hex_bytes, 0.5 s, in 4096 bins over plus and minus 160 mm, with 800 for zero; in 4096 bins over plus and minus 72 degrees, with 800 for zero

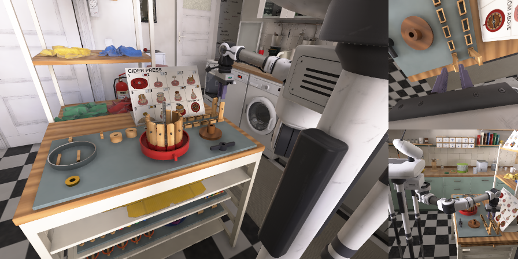R 158 311 925, 0 100 0, -36 0 93, 27. Base. Camera 477, 3 49 87, 100 -5 0

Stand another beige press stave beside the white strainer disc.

77E8198828097F67B2C19800800800
